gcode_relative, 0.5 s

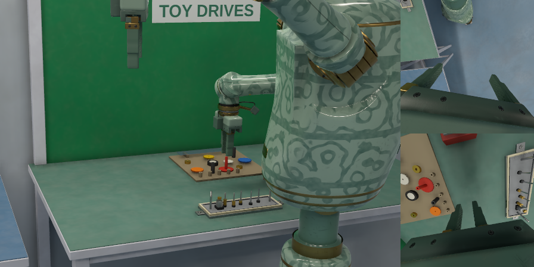R 196 -488 921, 0 1 -100, -34 94 1, 24. L 444 242 1336, 0 0 -100, 0 100 0, 110. Base. Camera 367 1528 1550, -4 -96 -27, -100 3 3

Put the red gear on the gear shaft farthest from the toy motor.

T1 G91 G1 X-9.2 Y-110.0 Z-22.0 A0.1 B0.3 C0.0 S24.3
